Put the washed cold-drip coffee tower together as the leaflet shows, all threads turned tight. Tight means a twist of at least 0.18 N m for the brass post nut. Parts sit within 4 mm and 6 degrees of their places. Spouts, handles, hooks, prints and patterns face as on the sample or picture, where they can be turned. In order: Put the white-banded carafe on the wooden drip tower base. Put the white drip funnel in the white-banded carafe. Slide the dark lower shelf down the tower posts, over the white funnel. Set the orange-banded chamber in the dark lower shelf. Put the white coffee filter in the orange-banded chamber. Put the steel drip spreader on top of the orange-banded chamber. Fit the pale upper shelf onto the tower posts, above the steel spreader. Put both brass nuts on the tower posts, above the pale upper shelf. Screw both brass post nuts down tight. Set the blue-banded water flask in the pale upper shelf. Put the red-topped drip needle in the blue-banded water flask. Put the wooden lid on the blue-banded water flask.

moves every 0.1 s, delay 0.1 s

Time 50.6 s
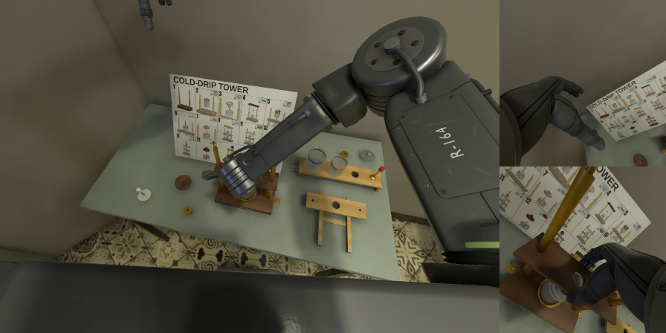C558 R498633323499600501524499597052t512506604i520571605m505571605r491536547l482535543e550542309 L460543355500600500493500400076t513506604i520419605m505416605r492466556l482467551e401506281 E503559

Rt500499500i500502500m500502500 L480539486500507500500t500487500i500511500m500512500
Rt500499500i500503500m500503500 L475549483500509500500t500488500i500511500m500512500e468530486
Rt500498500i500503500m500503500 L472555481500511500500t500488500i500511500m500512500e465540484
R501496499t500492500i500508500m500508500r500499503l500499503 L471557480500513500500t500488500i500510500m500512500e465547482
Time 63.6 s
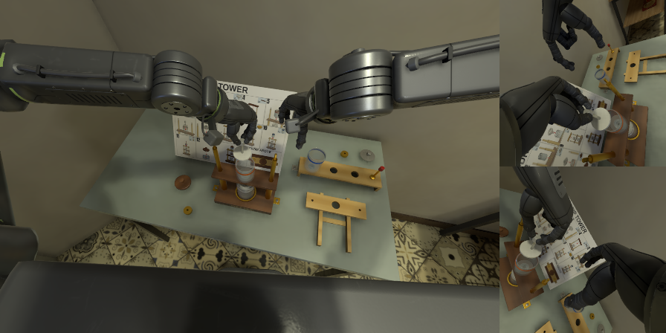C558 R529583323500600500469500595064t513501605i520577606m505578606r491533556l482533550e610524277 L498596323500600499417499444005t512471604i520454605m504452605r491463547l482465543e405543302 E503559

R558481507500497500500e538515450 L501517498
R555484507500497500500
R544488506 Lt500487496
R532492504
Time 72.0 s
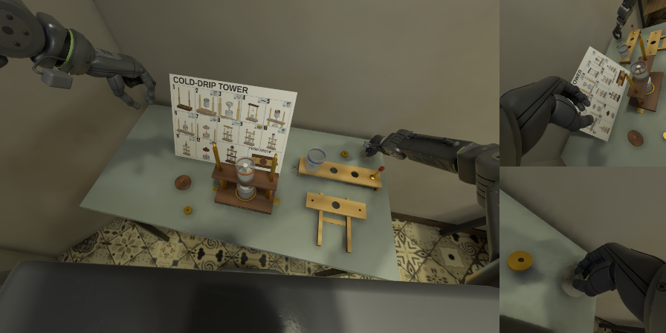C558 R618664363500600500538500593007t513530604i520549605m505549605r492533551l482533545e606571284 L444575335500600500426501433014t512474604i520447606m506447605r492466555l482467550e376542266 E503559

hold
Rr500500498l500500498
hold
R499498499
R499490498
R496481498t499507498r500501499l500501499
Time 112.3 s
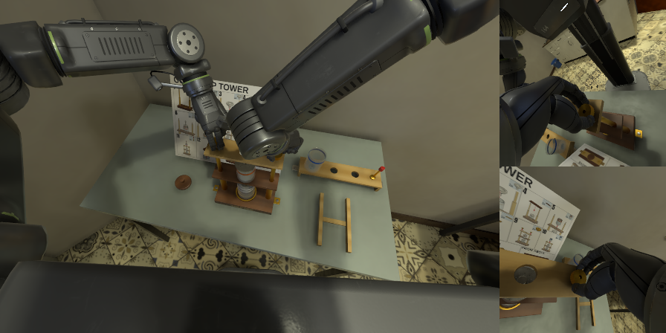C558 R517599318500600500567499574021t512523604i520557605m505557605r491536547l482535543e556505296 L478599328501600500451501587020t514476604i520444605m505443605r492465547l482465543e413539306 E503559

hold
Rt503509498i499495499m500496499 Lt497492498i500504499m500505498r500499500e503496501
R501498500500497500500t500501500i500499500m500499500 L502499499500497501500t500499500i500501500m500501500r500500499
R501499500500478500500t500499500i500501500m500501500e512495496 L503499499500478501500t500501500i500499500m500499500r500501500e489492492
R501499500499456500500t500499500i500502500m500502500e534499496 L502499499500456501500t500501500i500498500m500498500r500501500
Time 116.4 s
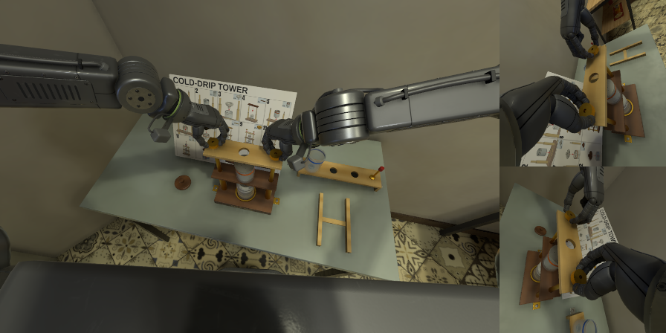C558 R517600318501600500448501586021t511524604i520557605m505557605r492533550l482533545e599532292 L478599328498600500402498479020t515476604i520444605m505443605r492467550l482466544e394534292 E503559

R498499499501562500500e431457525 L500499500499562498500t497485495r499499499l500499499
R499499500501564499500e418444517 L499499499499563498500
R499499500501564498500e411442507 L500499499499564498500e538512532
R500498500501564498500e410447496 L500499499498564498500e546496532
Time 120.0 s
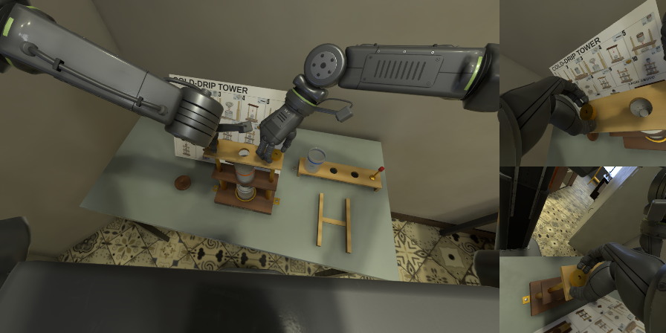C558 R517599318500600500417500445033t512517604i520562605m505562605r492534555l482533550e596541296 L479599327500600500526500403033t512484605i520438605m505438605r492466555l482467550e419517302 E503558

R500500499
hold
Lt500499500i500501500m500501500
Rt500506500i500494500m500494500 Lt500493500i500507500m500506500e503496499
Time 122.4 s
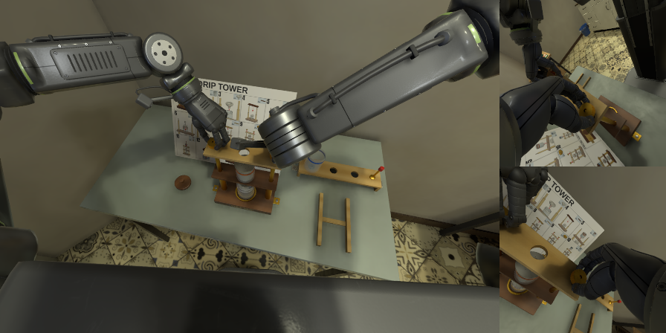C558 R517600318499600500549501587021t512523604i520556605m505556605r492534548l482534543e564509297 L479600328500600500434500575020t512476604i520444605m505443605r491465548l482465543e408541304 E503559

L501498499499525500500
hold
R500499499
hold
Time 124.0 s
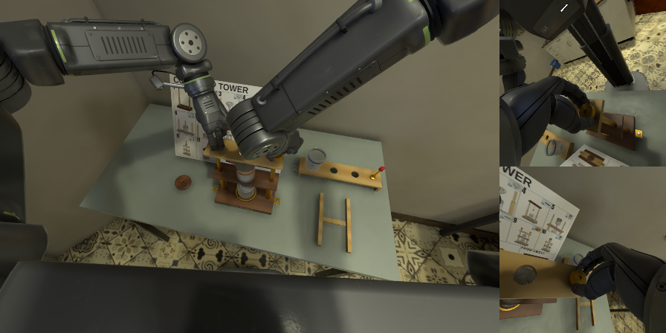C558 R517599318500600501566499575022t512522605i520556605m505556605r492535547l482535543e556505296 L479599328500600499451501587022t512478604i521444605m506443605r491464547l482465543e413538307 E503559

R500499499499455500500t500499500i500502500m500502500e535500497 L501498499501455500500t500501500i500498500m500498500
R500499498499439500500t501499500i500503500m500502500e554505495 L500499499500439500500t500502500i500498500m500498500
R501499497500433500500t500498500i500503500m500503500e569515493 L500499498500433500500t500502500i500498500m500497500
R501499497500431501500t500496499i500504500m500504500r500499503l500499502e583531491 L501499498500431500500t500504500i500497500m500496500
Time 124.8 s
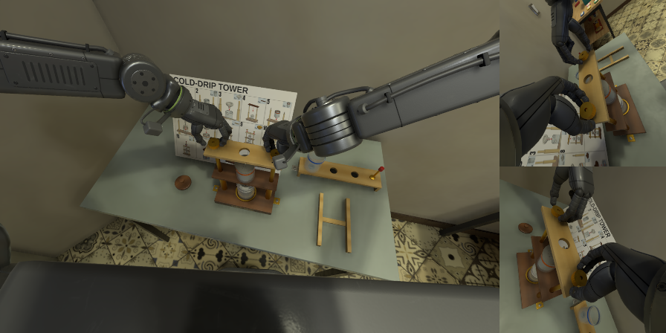C558 R517600318501600499442501581033t512516605i520562605m505562605r492534552l482534546e595519289 L478600328498600500404498470032t512483604i521439605m506438605r491464547l482465543e397523291 E503559

R501499499500458501500r500500502l501499503 L501499497500459499500r500501504l500502504e500496498
R500499500500460501500r500500502l501500503e499488494 L501499498500460499500i500499500r500502504l500501503e493519502
R499499502501462501500l500500501e500498499 L500499501501460499500m500499500r500501504l501502503e492531506
R498498503501461501500r500500502l500500501e512529504 L499498502502458500500r500501504l501501502
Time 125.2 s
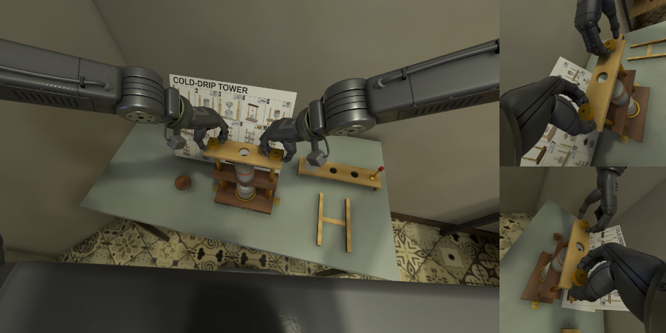C558 R517600318501600499410502544033t512516605i520562605m505562605r492534555l482533549e599518287 L479600327499600498429498430033t512483604i520438605m506439605r492466552l482467547e396525291 E503559

R499499501501453501500r500500501e519560509 L500498501502452500500r500499503l501501502
R501499498500444501500 L502498500501445500500r500500502
R502499497499436501500 L503499500501438500500r500500501l500500501e549484532
R501499497499435502500 L502499499501436500500e567465530
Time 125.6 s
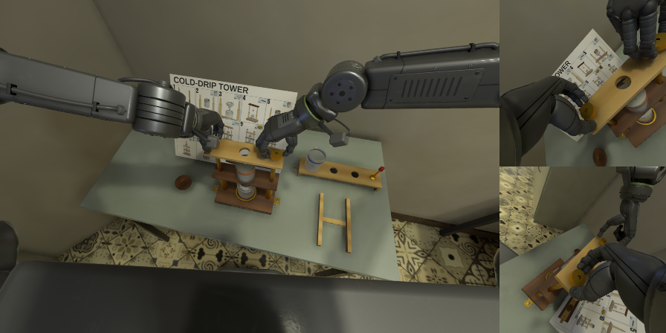C558 R517600319502600500403502474033t512516605i520562605m505562605r492534555l482533550e602537291 L479599327501600498493499400033t512483604i520438605m506438605r492466555l482468549e404527298 E503559

R498499497499451502500 L499498500502452501500l500499501e558464520
L498498499501473501500
R499498498
hold
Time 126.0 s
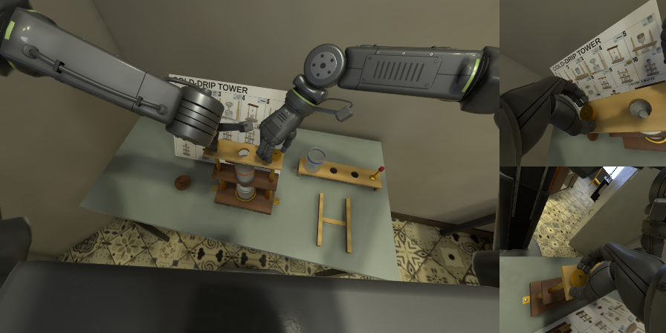C558 R517599318500600500417500445033t512516605i520562605m505562605r492534555l482533550e596542296 L479599327500600500526500403033t512483604i520438605m506438605r492466555l482467550e418518303 E503559

hold
hold
hold
R500500499 L500500499
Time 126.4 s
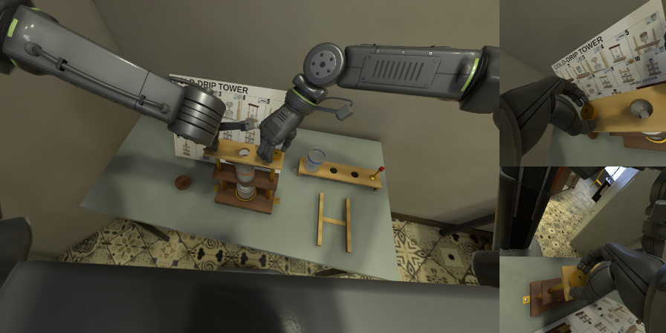C558 R517599318500600500417500445033t512516605i520562605m505562605r492534555l482533550e596542296 L479599327500600499526499403033t512483604i520438605m506438605r492466555l482467550e418518303 E503559

R500500498500499500500 L500501499
L499501499
hold
hold
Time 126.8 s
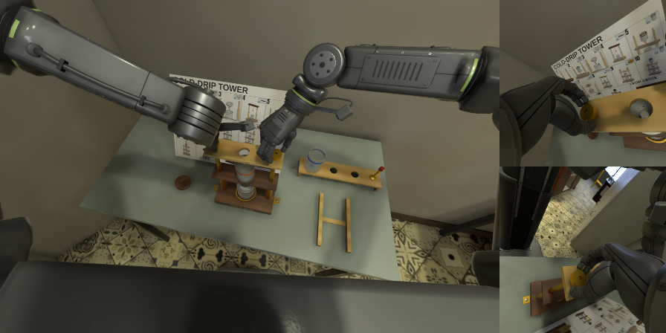C558 R517600318500600500417500444033t512516605i520562605m505562605r492534555l482533550e596542296 L479599328500600499526499403033t512483604i520438605m506438605r492466555l482467550e418519303 E503559

hold
R499499499t500503500i500498500m500499501 Lt500498500i500502500m500502500e504495499
R499499499501503500500t500509500i500492500m500493501 L501500498501503501500t500492500i500508500m500508500
R499499499501515500500t500507500i500493500m500493500 L501499499501514501500t500493500i500507500m500507500
R500500499501529500500t501507499i500497500m500497499r500500499 L500499499500528500500t501494499i499503499m499502499e478499488
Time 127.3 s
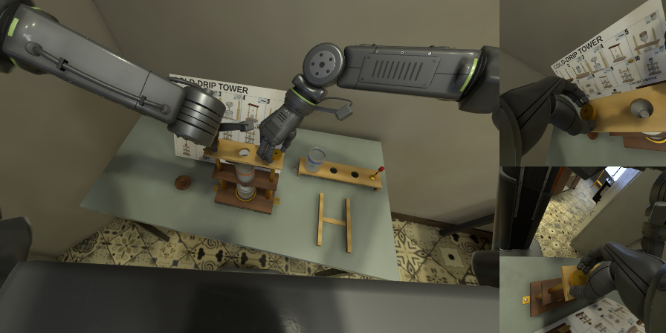C558 R517599318500600500414500448024t512521605i520556606m505557606r492534555l482533550e597542295 L479599327499600500521500402024t512480605i520443605m506443605r492466555l482467550e418517302 E503559

R500500499500544500500t502512497i499497499m500497498r500500498l500500498 L500499499499544500500t501489497i499502499m499502498r500500498l500500498e456515482
R500499499500553500500t503518494i499493497m500494497l501500498 L499500498500554499500t501483494i499505498m499505497l501500498e442532476
R499499499500555501500r500500497 L499500499500556499500t500484495r500500497e442540475
R499499498500553501500t503517495i499489497m500491497l501500498 L498499500501553499500t500484495i499508498m500508498l501500498e456532476
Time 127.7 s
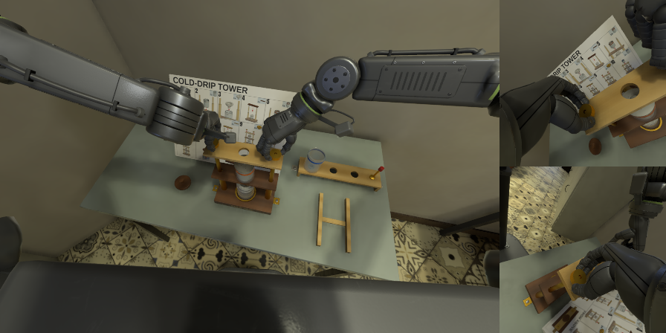C558 R517600319502600500400502495021t511524604i520557605m505557605r492534554l482533548e603534289 L479600327499600499473499404021t514477604i520444605m504443604r492466554l482467548e402525296 E503559

R499499497500550501500r500500498e500475492 L498499500501551499500t499485496r500500498e469522479
R499499497500550501500i498491498m499493498r500500498l500500498e503503498 L499499500500551499500r500500498l500500498
R499499498500551501500t504518495r500500498l500500498 L499499500500552499500t498486496r500500498l500500498e490507492
R499498499501554501500 L500499501500553499500
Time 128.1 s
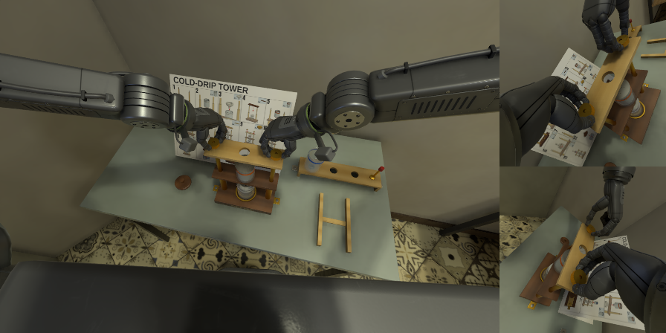C558 R517600318502600499415502552020t509523604i520556605m505556605r492534551l483533546e604530287 L479600327498600499422498438020t514476604i520444605m504443604r492467551l482467546e394529290 E503559

R499498500502555501500t507517495m500492497r500500498l500500498 L500499500500554498500r500500498l500499498
R498499500502558500500e466499526 L500499500500557498500
R498499500501561500500e448476528 L500499500500560498500
R498499500501563500500t505517495i499489497r500501498l500501499e429454525 L500499500499563498500t497485495r500499498l500499499
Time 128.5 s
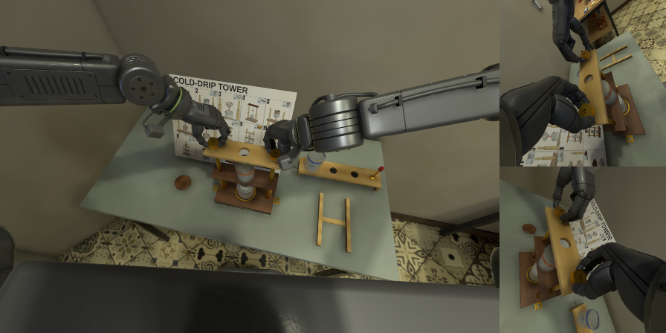C558 R517600318500600499474501597021t511524604i519557605m505556605r492534549l482533544e594530295 L478600328498600500400498506020t514477604i520444605m504444604r492467549l482466544e395537294 E503558

R498499500501563499500e418444517 L500498500499564498500
R499498500501564498500e411442506 L500498500499564498500e539511532
R499498500501563498500e411447495 L501499499499563499500t496485495r500499499l500499499e547495531
R500498499501549498500i499490497r499501499l500501500e431462491 L501498499499549499500e541487524
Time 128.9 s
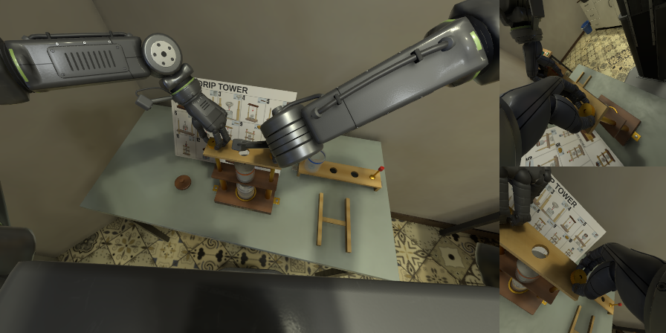C558 R517600318499600499538501592020t511523604i520556605m505556605r492534548l482534543e567511298 L478600328499600501425499566020t514476604i520444605m504443605r492466548l482465543e407541304 E503559

R500498499501529499500 L502498499499528500500
hold
Lt498486496i499507498m501508497r499499500
L502498499500501500500
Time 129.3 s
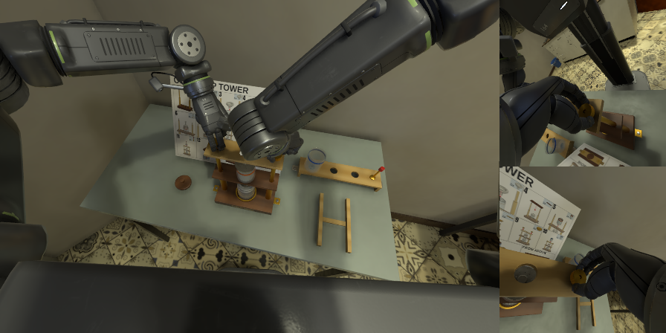C558 R517600318500600500567500574021t511523604i520556605m505556605r491535547l482535543e557506297 L479600328500600500451500587020t512477604i520444605m504443605r492465547l482465543e413538307 E503559

hold
hold
Rt503512497i499493498m500495498r500501500e496497498 Lt498490497i499504499m500505498
R500498500500497499500t501503500i500498500m500499500r500501500 L501499499500497500500t500498500i500501500m500501500e501493499
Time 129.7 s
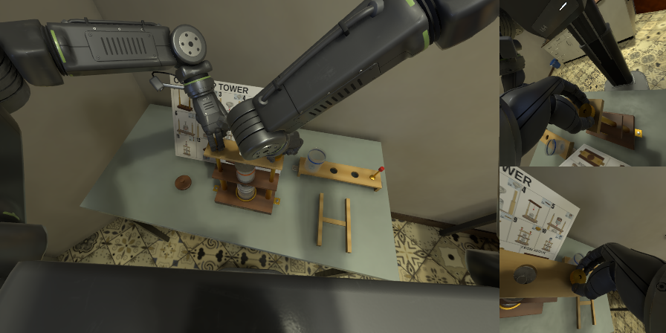C558 R517600318500600500567500574021t511523604i520556605m505556605r491535547l482535543e557506296 L479600328500600500452500588021t512477604i520444605m505443605r491464547l482465543e413538307 E503559

R500498500500477499500t500499500i500501500m500501500r500499500e507491493 L501499499500478500500t500501500i500499500m500499500e488492492
R500499500500455500500t500499500i500502500m500502500r500499500e532498495 L501499499500455501500t500502500i500499500m500499500
R500499499500439500500t500499500i500502500m500502500e557509497 L501499499500439501500t500502500i500498500m500498500
R501499498500433500500t500499500i500503500m500503500 L501499498500432500500t500502500i500498500m500498500
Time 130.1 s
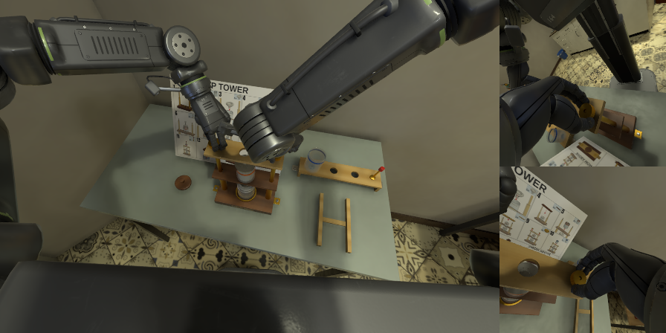C558 R517600319500600500540500591025t511521605i520558605m505558605r491535547l482535543e565505295 L479600328499600500427499568025t512479604i520442605m505441605r491464547l482465543e406534302 E503559

R501499498500431500500t500495499i500504500m500505500r500500501l500500501e581530491 L501499499501431499500t500503500i500497500m500497500e465487468
R502500498501432500500t501495499m500503500l500499503e584542487 L501499499501432499500i499497500
R502500499501440501500r500499505l500499502e572544486 L502498499501441499500i499499500m500499500e493467480
R503499500501450501500t501499500r500499504l501499505e552535485 L502498498500450498500
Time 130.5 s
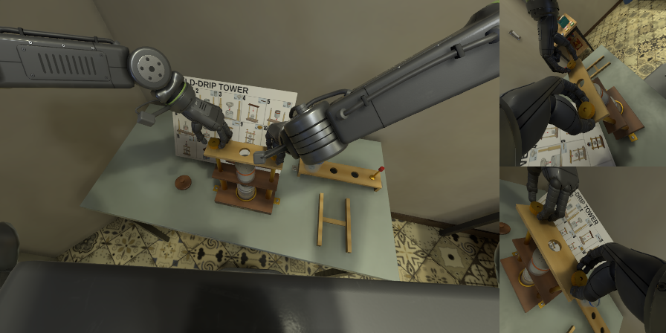C558 R516600318501600499462501593033t512516604i520562605m505562605r491535548l482534545e591516291 L478600328498600501400498493031t512482604i520438605m505438605r491464547l482465543e398526292 E503559

R502499500501457501500 L502498497500457498500t500501500i500501500r500501501l500501501e511467493
R501499500501461501500r500500502e511497490 L501498497500461499500r500501504l501502502e502490497
R500500500500463501500r500500502 L500498498500464499500t501501500i500499500r500501503l500501503e494513501
R499499501500466500500m501500500l500500501e489479497 L499499500501465499500r500501506l501502504
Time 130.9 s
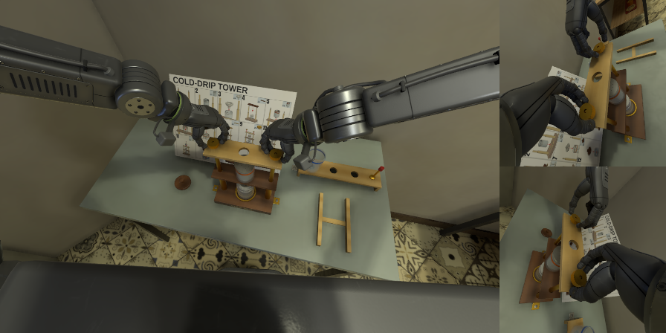C558 R517600318501600500421501561034t512516604i520562605m505562605r492534553l482533549e597517287 L478600327498600499416498445031t512482604i520439605m505438605r491465549l482466544e398520290 E503559

R498498502501468500500r500500502e500504502 L499499501501466499500i500499500l500501504
R498498502501464501500e521543506 L500499501501462499500t500501500
R501500500500453500500e527572511 L502499500501452500500r500500502l500500502
R503500498499442501500r500500501 L503499500501442500500
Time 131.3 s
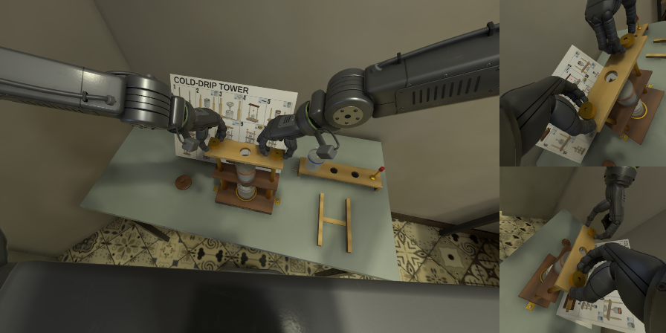C558 R517600319502600500403502524034t512516604i520562605m506562605r492534555l482533550e601526289 L479600328500600499447499415032t513483604i520438605m505438605r491466554l482467548e400525294 E503559

R503499498499434501500 L503499500501435500500l501500501e553487533
R500498497499438502500 L501499499501439500500l501500501e563473528
R498498497500458502500 L499498499502459501500
R498499497500479502500
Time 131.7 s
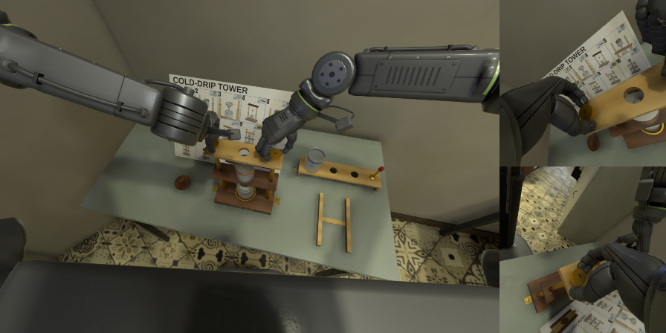C558 R517600318501600500414500449034t512516604i520562605m506562605r492534555l482533550e597541295 L479600327501600500520500402033t513484604i520438605m505438605r491466555l482467550e417519302 E503559

L499499498500493501500
hold
hold
hold
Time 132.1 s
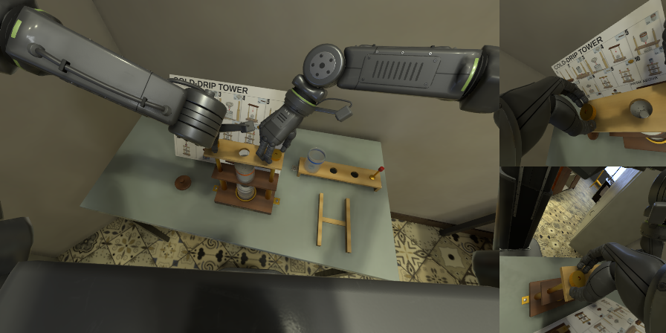C558 R517600318500600500417500444034t512516604i520562605m506562605r492534555l482533550e596542296 L479600328500600500526500403033t513484604i520438605m505438605r491466555l482467550e419518303 E503559

hold
R501500499500500499500t500504500i500496500m500497500 Lt500497500i500503500m500504500e503496499
R501500499500503499500t500509500i500490500m500491500 L499500498501503500500t500491500i500509500m500509500e503492497
R501500499500514499500t500503500i500497500m500498500 L499500498501514500500t500497500i500503500m500502500e492494493
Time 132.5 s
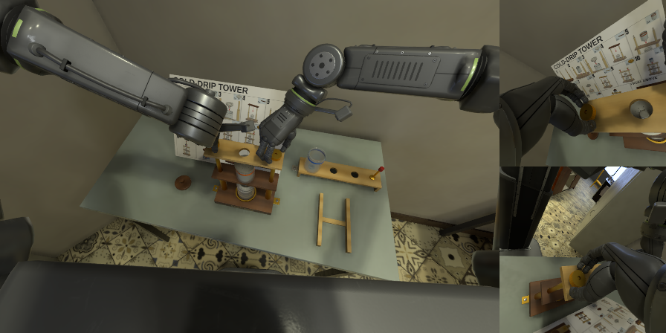C558 R517600318500600500417500444030t512518604i520560605m506561605r492534555l482533550e596541296 L479600328500600500526500403030t513482604i520440605m505440605r491466555l482467550e420517303 E503559

R501499499500529500500t501507499i499496499m499497499r500500499 L500499498500528500500t500493499i500503499m500502499r500500499
R500499499501544500500t502513497i499495498m499495498r500500497l500500498e520482482 L500499499499544500500t501488497i499503499m500504498r500500497l500500498e455516482
R500499499501553500500t502515496i499493498m499493498 L500499498500554500500t501483495i499506498m500507497e440535477
R499499499501554500500t502514496i498491498m500492498l501500498 L498500499500555499500l501500498e441542475
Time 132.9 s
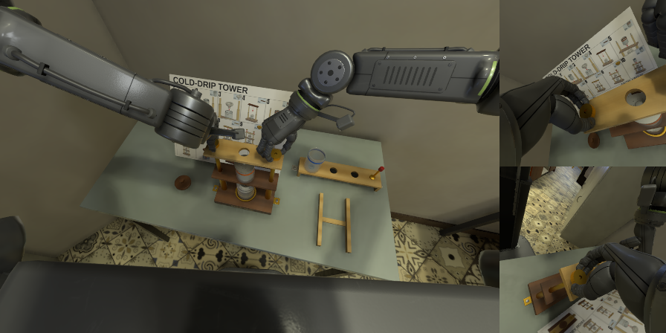C558 R517600318502600501401502486021t513524604i521557605m505557605r492534553l482533548e602536291 L479600327499600499482499402022t514477604i519443605m505443605r491466553l482467548e407520298 E503559

R499499499500551501500t501514496r500500498l501501498 L498499500501551499500t500484495i499508498m500509497r500500498l501499498e454532476
R500499498500547501500t501516495i498489497m500492497r500500498e495466492 L498499500500548499500t500485496i499509498r500500498e469522480
R500499497500547501500i499490497m500493498r500500498l500500498e502496497 L499500500500548500500r500500498l500500498
R500499498500548501500r500500498l500500498 L499500500500549499500t499486496m499509497r500500498l500500498e490504491
